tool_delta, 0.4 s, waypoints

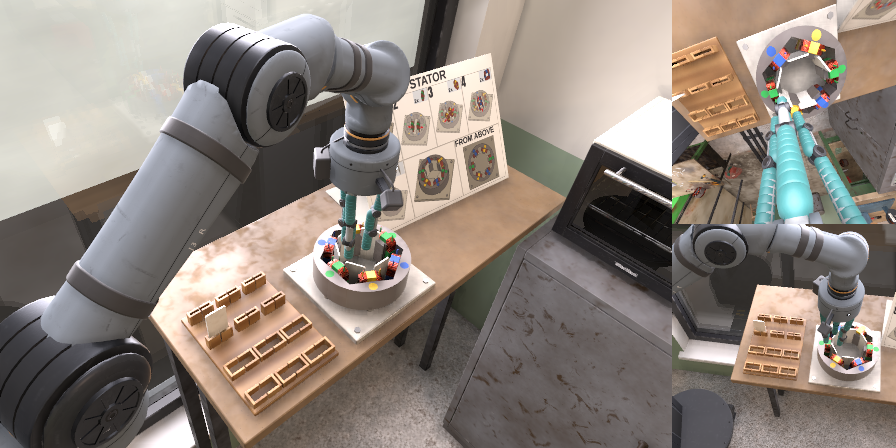R 63 581 593, 0 100 -1, 40 1 92, 27. Base. Camera 727, 4 67 74, 100 -6 0

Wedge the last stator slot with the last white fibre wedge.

R532462494507502550500 B500500500
